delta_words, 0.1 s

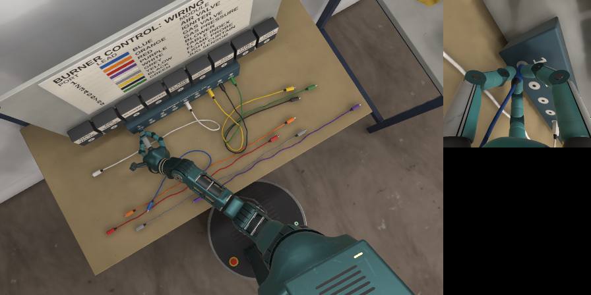R -282 1238 203, -50 36 79, 64 -46 62, 8, tips 0 -11 151, 13 8 151, -10 6 151. Base. Camera 1281, 0 99 13, 100 0 0

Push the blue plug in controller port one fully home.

R left 7 down 2 away 12 tipaway 0 open 6t500519487i471483479m527486479 B500500500
